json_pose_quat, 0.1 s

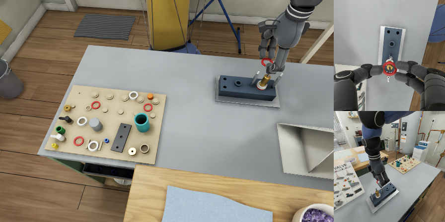R 848 87 192, -1 0 -100, -94 35 0, 27, tips 0 -26 159, 15 23 160, -15 24 160. Base. Camera 1214 -357 704, -47 11 -88, 26 96 -2
{"arm": {"position": [0.848, 0.087, 0.192], "rotation": [0.003, 0.571, -0.821, -0.001], "gripper": 0.027, "thumb": [0.000, -0.026, 0.159], "index": [0.015, 0.023, 0.160], "middle": [-0.015, 0.024, 0.160]}, "base": [0.000, 0.000, 0.000]}

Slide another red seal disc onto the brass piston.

{"arm": {"position": [0.855, 0.116, 0.181], "rotation": [-0.003, 0.553, -0.833, -0.001], "gripper": 0.012, "thumb": [0.000, -0.020, 0.157], "index": [0.015, 0.019, 0.158], "middle": [-0.015, 0.019, 0.158]}}
